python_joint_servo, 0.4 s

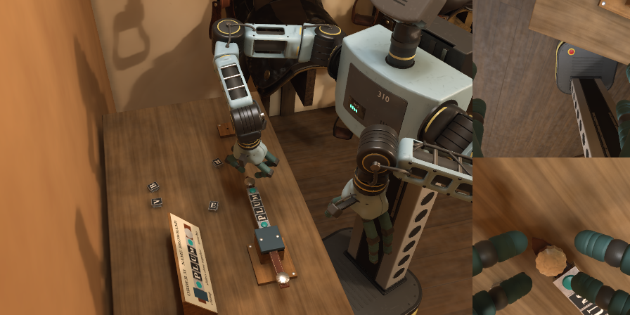R joints 96 40 -100 112 -80 91 130, 384 -135 90, -17 -10 -98, -52 85 0, 30, tips 19 -23 109, 19 23 109, -19 23 109, -19 -22 109. L joints 135 63 -111 113 116 -100 139, 400 261 269, 0 0 -100, 0 -100 0, 112, tips 19 66 131, 19 -66 131, -19 -66 131, -19 66 131. Torso joints 699. Base. Camera 924 654 1071, -38 -61 -70, -84 54 -1
right.servo_j([1.678, 0.692, -1.750, 1.952, -1.404, 1.591, 2.267])
right.gripper.move(0.030)
right.move_thumb(0.019, -0.023, 0.109)
right.move_index(0.019, 0.023, 0.109)
right.move_middle(-0.019, 0.023, 0.109)
right.move_ring(-0.019, -0.022, 0.109)
left.servo_j([2.351, 1.098, -1.936, 1.976, 2.018, -1.749, 2.426])
left.gripper.move(0.112)
left.move_thumb(0.019, 0.066, 0.131)
left.move_index(0.019, -0.066, 0.131)
left.move_middle(-0.019, -0.066, 0.131)
left.move_ring(-0.019, 0.066, 0.131)
torso.move(0.699)
base.move(0.000, 0.000, 0.000)

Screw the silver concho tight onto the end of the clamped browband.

right.servo_j([1.681, 0.691, -1.747, 1.952, -1.398, 1.596, 2.268])
right.move_thumb(0.019, -0.023, 0.110)
right.move_index(0.019, 0.024, 0.109)
right.move_middle(-0.019, 0.022, 0.109)
